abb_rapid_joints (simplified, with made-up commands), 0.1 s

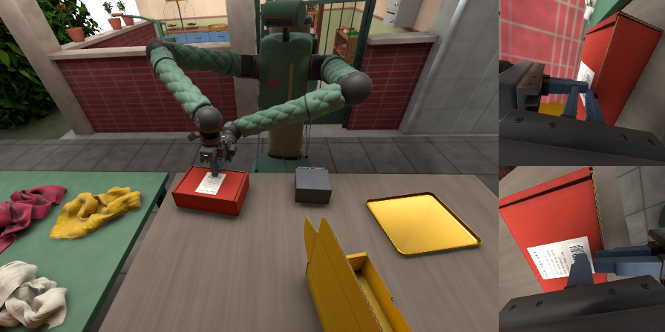R joints 115 31 -120 89 105 -69 -39, 891 -142 86, 15 0 -99, -99 -1 -15, 0. L joints 101 12 -113 104 14 -86 22, 856 -143 91, 99 1 -17, -17 0 -99, 15. Torso joints 459. Base. Camera 1466 176 635, -74 -23 -63, -25 97 -6
T_ROB_R: MoveAbsJ [114.7,30.6,-120.0,89.1,105.0,-69.1,-38.6], v10, fine, tool0;
T_ROB_R: g_MoveTo 0.0;
T_ROB_L: MoveAbsJ [100.7,11.6,-112.9,103.6,14.4,-86.0,22.2], v10, fine, tool0;
T_ROB_L: g_MoveTo 14.6;
Set_torso [458.9];
Set_base [0.0,0.0,0.0];

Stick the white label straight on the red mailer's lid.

T_ROB_R: MoveAbsJ [116.3,30.8,-119.8,87.8,107.4,-71.2,-40.7], v150, fine, tool0;
T_ROB_R: g_MoveTo 40.0;
T_ROB_L: MoveAbsJ [102.0,13.1,-111.6,107.2,17.4,-87.2,21.3], v150, fine, tool0;
T_ROB_L: g_MoveTo 54.6;
